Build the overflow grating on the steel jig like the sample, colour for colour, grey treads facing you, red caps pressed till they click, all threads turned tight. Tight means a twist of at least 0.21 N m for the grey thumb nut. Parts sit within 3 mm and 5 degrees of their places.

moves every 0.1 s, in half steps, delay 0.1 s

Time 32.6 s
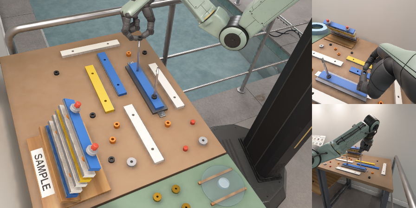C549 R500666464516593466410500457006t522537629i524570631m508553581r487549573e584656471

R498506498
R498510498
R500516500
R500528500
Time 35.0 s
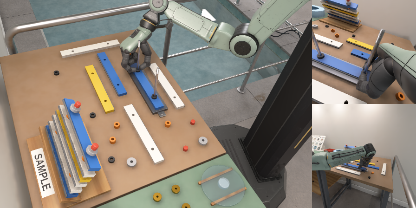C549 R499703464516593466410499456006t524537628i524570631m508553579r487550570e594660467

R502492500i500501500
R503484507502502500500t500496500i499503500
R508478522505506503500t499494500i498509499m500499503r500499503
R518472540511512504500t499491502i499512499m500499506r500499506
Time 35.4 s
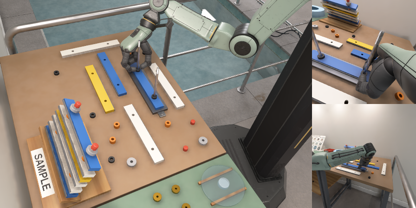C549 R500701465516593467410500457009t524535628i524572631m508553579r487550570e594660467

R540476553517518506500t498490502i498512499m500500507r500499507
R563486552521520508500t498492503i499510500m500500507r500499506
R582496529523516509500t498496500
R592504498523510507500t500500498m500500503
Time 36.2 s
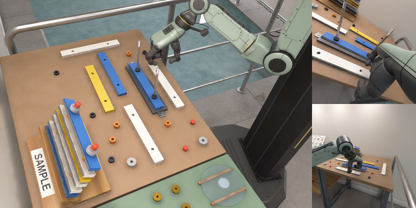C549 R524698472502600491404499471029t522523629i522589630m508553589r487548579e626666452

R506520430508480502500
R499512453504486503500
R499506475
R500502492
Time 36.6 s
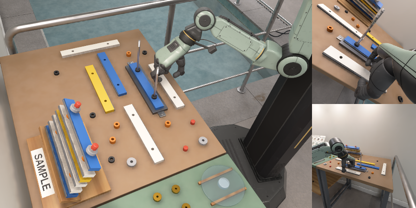C549 R528703455500600501410500457028t522524629i522589630m508553589r487548579e634665451

hold
hold
R498510500
R500520498
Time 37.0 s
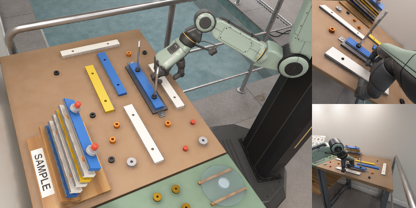C549 R528703454500600500410500456028t522524629i522589630m508553589r487548579e635665451

R500522498
R500518500
R504510503
R509504506
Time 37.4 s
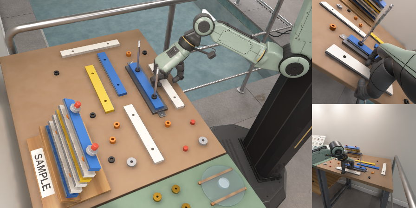C549 R528708453500600500410500456028t522524629i522589630m508553589r487548579e635665450

R511502506
R511504504500500498500i500499500
R507508504
R502512500
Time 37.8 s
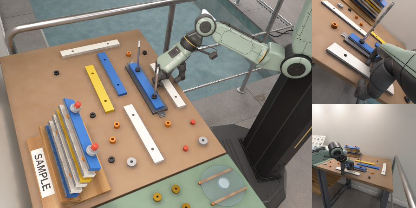C549 R530708455500600500410500456028t522524629i522589630m508553589r487548579e637665450

R500508500
hold
hold
Rt500502500i500499501
Rt500505500i500496501
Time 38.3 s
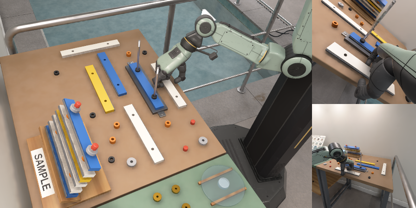C549 R530709455500600500410500456028t522524629i522588629m508553589r487548579e637665450

hold
Rt500504500i500496501
Rt500503500i500496501
Ri500496501
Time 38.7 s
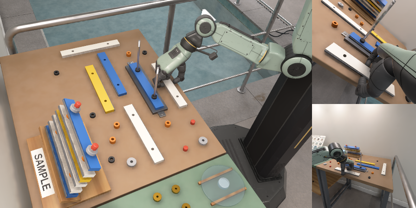C549 R530709455500600500410500456021t522529629i523584630m508553589r487548579e637665450

Rt500502500i500496501
Rt500499500i500500501
Rt500500499i500499500
Rt501502499i501497499m500500497r500500497
Rt501505499i501495499m500500496r500500496
hold
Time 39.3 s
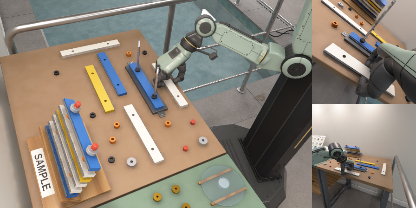C549 R530709455500600500410500457018t522530628i523582629m508553589r487548579e637665450

Rt500505499i500495500m500500496r500500497
Ri500495499m500500496r500500497
Rm500500496r500500497
R502504500t501505498i501495499m500500496r500501497
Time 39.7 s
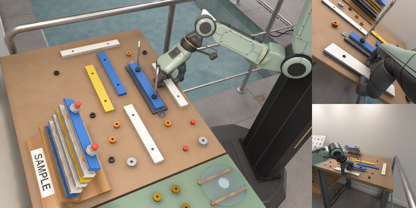C549 R530709455500600500410500456017t522531628i523581630m508553583r487549574e637665450

R502494500m500500496r500501497
R500480500
R494452499t500505499m500501497r500501497
R490424498
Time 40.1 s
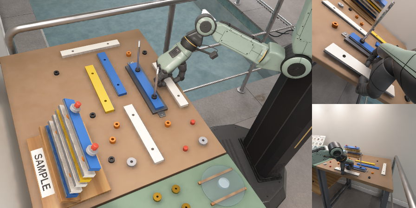C549 R531708455500600500410500456016t523532628i523581630m508553578r487549570e637665450

R482402498
R474390497i501494498r500502499
R469386494
R463388492
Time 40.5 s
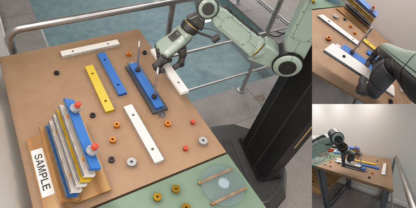C549 R527688454500600500410500456017t522532629i523581630m508554576r487551568e628666452

R450398486
R437414481
R435446481
R442474482
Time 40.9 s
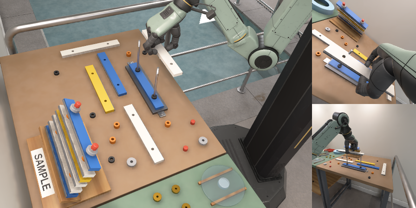C549 R516666451500600500410500456017t522531629i523581630m508554576r487552568e606664457

R464494487
R485504495
R496504499
hold
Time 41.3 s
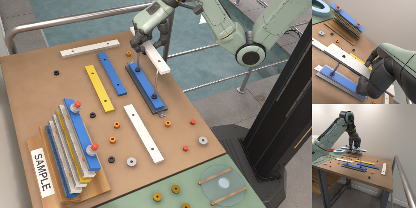C549 R508663449501600500410501456017t522531629i523581630m508554576r487552568e597662457

hold
hold
hold
R500504500
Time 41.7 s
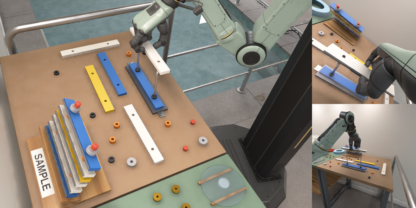C549 R508664449501600500410501456017t522531629i523581630m508554576r487552568e597662457

R500508500
R500512500500502500500
R500514500
R500514500
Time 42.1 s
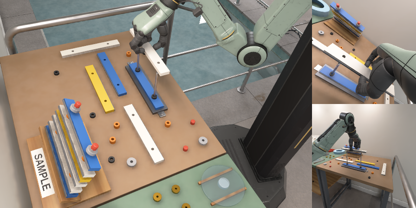C549 R508665449500600500410500457017t522531629i523581630m508554576r487552568e598662457

R500514500
R502512500
R502508500
R500504500
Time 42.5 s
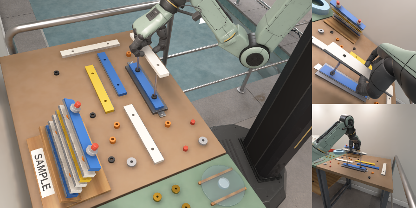C549 R508668449501600500410501457017t522531629i523581630m508554576r487552568e600663457

hold
hold
hold
R500512500
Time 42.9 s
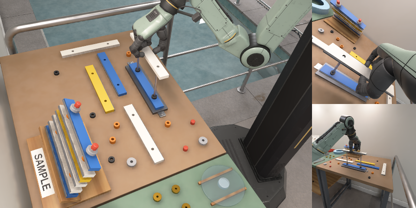C549 R508669449500600500410500457017t522531629i523581630m508554576r487552568e601663457

R500530500
R500548498
R500560498
R500566500
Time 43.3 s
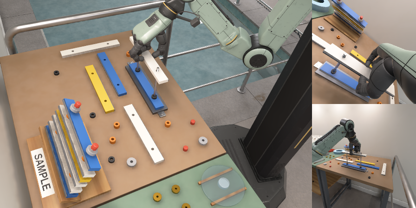C549 R508675449501600500410501457017t522531629i523580630m508554576r487552568e604664456

R500566500
R500572500
R506596501
R510616502m500500504
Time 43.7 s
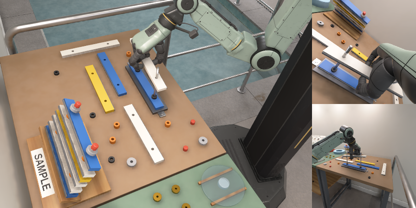C549 R506682448496600500410497457016t522531629i524577629m508555572r487552568e609664455

R488508500500500498500t500508497i500498500
Ri500497500
Rt500508496
Rt500507497i500497500
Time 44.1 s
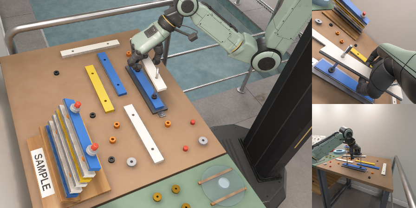C549 R504683448492600502410494456012t522533629i524574628m509555573r487552568e610665455

R502502502t500507497
Rt500508497i500498500
R500504502t501508497i500498500
Rt501508497i500498500
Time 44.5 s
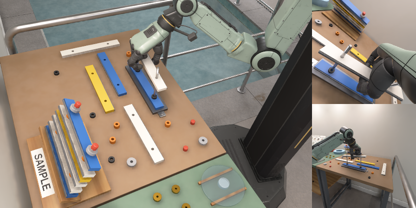C549 R504683448493600502410494456009t522535630i524571628m509555573r487552568e610665455

Rt501509496i500498500
Ri500498500
Rt501510496
Rt501509496
R500504502t500503498i499505501m500497504r500498503
R502504502t500494500i498516502m500497509r500499506
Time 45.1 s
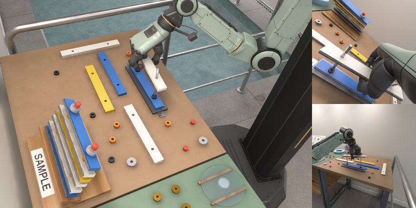C549 R504683448493600502410494456007t522536630i525568629m508555574r487552568e610665455

R505504505t499488499i497521502m500496512r500497510
R507504506t500489499m499499514r500499507
R509506506t500490500i499508500m499501513r500499506
R509510508t500496498m499502511r500499503
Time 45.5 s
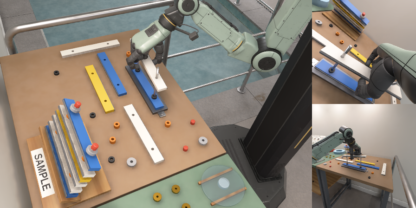C549 R505682448492600502410494456026t522525630i522588631m509551582r487549577e611665455

R507512507t500499499m499503509
R505514505t500502499m500502508
R503512505m500502508
R503506505
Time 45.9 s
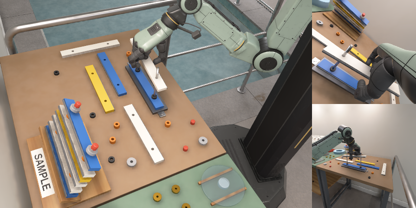C549 R507681449492600502410494457031t522521629i522590631m507552588r487548580e612665455

R501498504
R499488504
R497474504
R500464502498500500500m500500498
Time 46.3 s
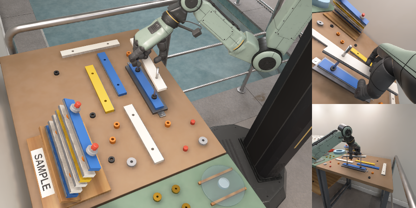C549 R507680450494600502410495457030t522523629i522590631m508553595r487548580e611665455

R500466500m500499495
R500474498m500499495
R500486500
hold
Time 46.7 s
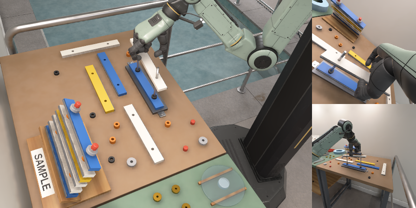C549 R507673450493600501410494457030t522523629i522590631m508553591r487548580e607664456

R500500500
hold
R498498502
R491488516496500497500
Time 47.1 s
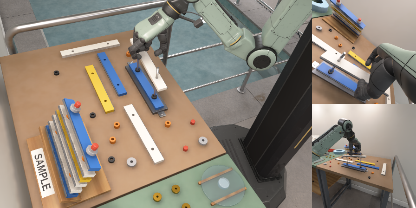C549 R507672450494600501410495457030t522523629i522590631m508553590r487548580e607664456

R481478535491500492500
R468474559486500487500
R460476576483500484500
R465490574481500484500
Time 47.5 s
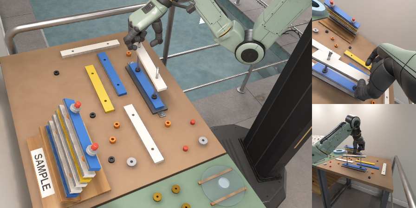C549 R502668459501600493410497457030t522523629i522590631m508553590r487548580e597662460

R476506560484500487500
R487520534491500494500
R495530513496500499500
R500532502500500500500
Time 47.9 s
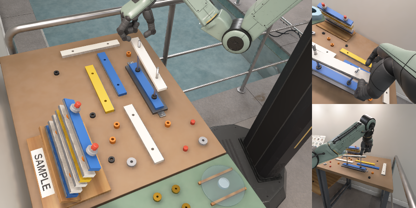C549 R498669469508598483410500457030t522523629i522590631m508553590r487548580e587657469

R500530500
R500522500
R500514500
R500506500
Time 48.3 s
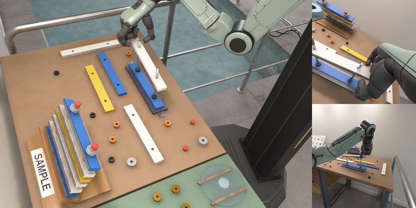C549 R498676470509598483410500457030t522523629i522590631m508553590r487548580e589658468

hold
hold
Rt500502500i500498500
Rt500504500i500495500
hold
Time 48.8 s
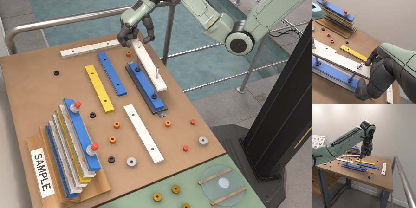C549 R498676470508598483410500457028t522524629i522589631m508553590r487548580e590659468

Rt500504500i500495500
Rt500504500i501495500
Ri501495500
Rt501503500i501495500
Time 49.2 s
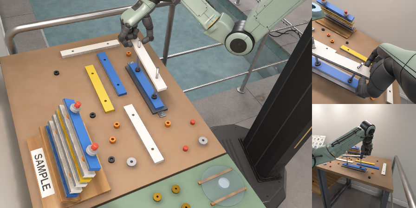C549 R498676470508598483410500457020t522529629i523583631m508553590r487548580e590659468

Rt500503500i500500499
hold
Rt500502499i500495498m500500499r500500499
Rt501508496i502487495m500499496r500500497
Rt502515494i504481492r500500496
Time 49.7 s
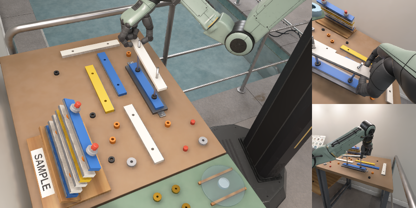C549 R498676470508598483410500457018t522531629i523583630m508553590r487548580e590659468

Ri503482492m500500496r500500496
Rt501517494i503481492m501500496r500500496
Rm501500496r500500497
Rm500500496r500500497
